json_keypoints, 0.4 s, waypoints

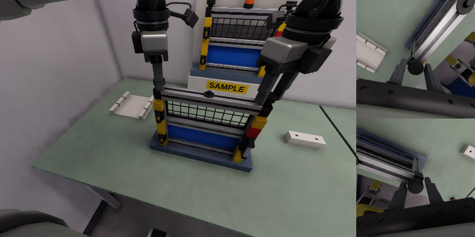R 424 -116 292, 0 -1 -100, 58 -82 0, 40. L 424 155 293, 0 0 -100, -92 -40 0, 40. Base. Head 15 45. Camera 119 21 479, 68 18 -71, 26 -97 0
{"right": {"points": [424.4, -115.2, 412.3, 406.5, -91.6, 292.1, 441.3, -140.6, 292.4]}, "left": {"points": [423.9, 154.7, 412.8, 396.4, 143.0, 292.8, 451.1, 166.9, 292.8]}, "base": [0.0, 0.0, 0.000], "head": [0.260, 0.785]}

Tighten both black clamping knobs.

{"right": {"points": [423.2, -115.1, 411.8, 393.7, -115.0, 291.6, 453.7, -116.8, 291.9]}, "left": {"points": [423.4, 154.8, 412.7, 416.0, 125.8, 292.7, 430.3, 183.7, 292.7]}, "base": [0.1, 0.0, 0.000]}
